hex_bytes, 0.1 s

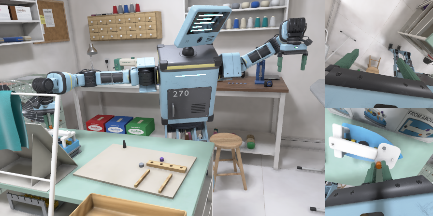R -580 439 1150, -1 100 -1, -99 -1 -16, 17. L 640 235 1255, 0 100 0, -100 0 -7, 110. Base. Camera 1460, -2 31 95, 100 5 0

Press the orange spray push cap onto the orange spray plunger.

80180180D800800800FF9800800800800800800000800800800
